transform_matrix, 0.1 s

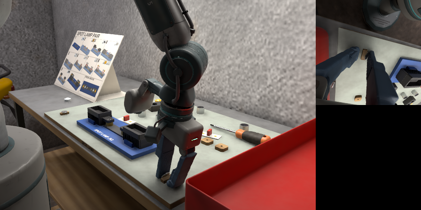R 337 -270 28, 2 21 -98, 9 97 21, 25. Base. Camera -63 -675 362, 65 70 -30, 73 -68 0
matrix: -0.996 0.085 0.021 0.337 0.088 0.973 0.211 -0.270 -0.003 0.212 -0.977 0.028; gripper: 0.025
base: 0.000 0.000 0.000

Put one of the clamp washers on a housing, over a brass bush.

matrix: -0.996 0.084 0.023 0.337 0.087 0.974 0.210 -0.270 -0.005 0.211 -0.977 0.028
